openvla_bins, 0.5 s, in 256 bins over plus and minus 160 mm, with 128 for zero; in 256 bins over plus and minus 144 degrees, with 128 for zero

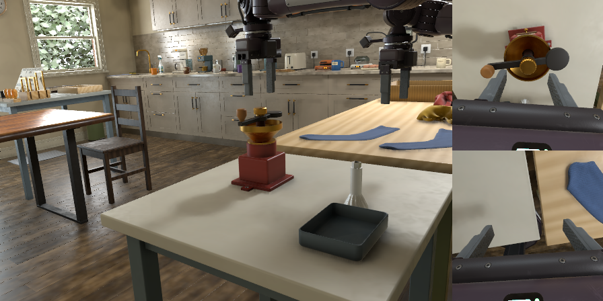R 441 -141 1006, 6 97 24, 70 -21 68, 110. L 83 -151 947, 5 97 24, 77 -19 61, 65. Base. Camera 1127, -6 -97 -24

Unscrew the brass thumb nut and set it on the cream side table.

128 128 128 128 128 128 255 128 148 135 131 179 141 107 128 128 128
